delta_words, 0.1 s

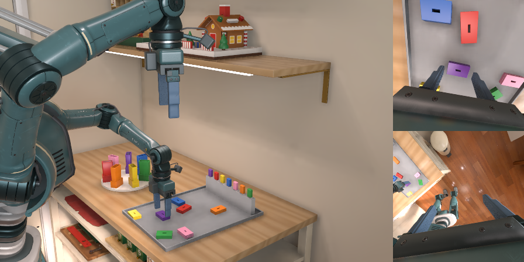R -61 197 855, 0 100 0, 24 0 -97, 110. L -129 698 1361, 0 100 0, 57 0 -82, 65. Base. Camera 737, 0 28 96, 100 1 0

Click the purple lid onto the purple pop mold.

R right 0 L left 1 down 13 tipaway 0
